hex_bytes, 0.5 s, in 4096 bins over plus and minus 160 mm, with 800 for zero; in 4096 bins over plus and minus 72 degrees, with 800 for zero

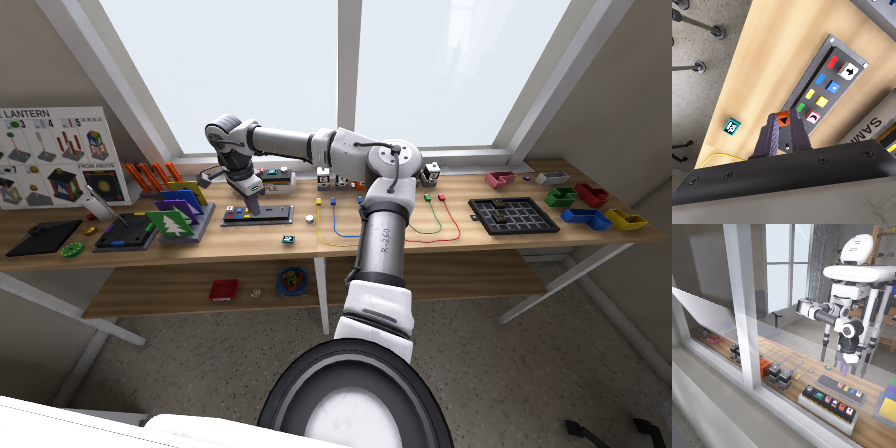R -238 451 467, -1 100 -2, -73 0 69, 17. Base. Camera 525, 0 74 67, 100 0 0

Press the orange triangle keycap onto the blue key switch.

8D9B3C85F8037FEC0EFEE800800800
